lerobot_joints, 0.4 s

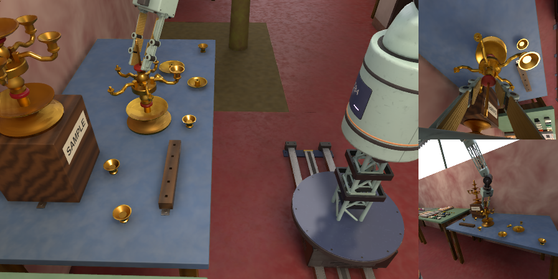R joints 15 46 105 61 32 -124, 866 -60 256, 29 41 -87, -81 58 0, 45. Torso joints 217. Base. Camera 595 912 784, 3 -74 -67, -100 -4 0
{"j1.pos": 15.0, "j2.pos": 46.3, "j3.pos": 105.4, "j4.pos": 61.4, "j5.pos": 32.3, "j6.pos": -123.8, "grip.pos": 26, "t1.pos": 217.2, "forward.pos": 0.0, "left.pos": 0.0, "turn_left.pos": 0.0}

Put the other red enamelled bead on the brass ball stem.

{"j1.pos": 14.9, "j2.pos": 46.8, "j3.pos": 105.6, "j4.pos": 62.6, "j5.pos": 31.6, "j6.pos": -125.1, "grip.pos": 20, "t1.pos": 217.3, "forward.pos": 0.0, "left.pos": -0.1, "turn_left.pos": 0.0}
